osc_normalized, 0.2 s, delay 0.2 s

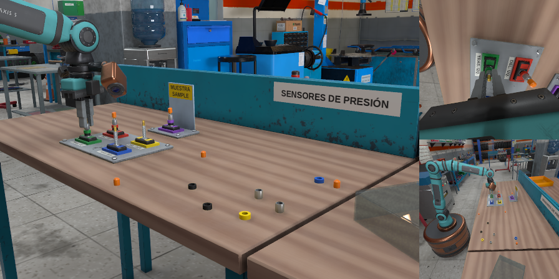R 663 299 61, 0 0 -100, 75 66 0, 14. Camera 543 -873 296, 36 90 -25, 92 -38 -2

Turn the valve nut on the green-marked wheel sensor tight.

[-0.001, -0.003, -0.001, -0.002, -0.001, -0.650, 1.00]
